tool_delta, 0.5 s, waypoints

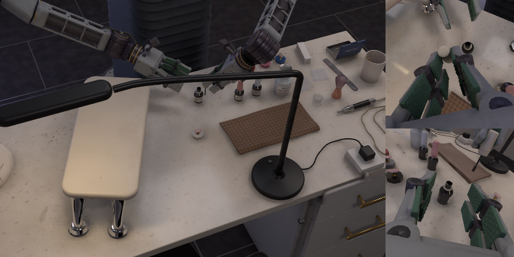R 7 1344 1422, 89 32 -32, -33 -1 -94, 52. L 105 1281 1340, -54 81 21, 36 0 93, 16. Camera 2183, 3 74 67, 100 -3 0

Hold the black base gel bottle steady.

R480499547500499500497 L519537522500500500484
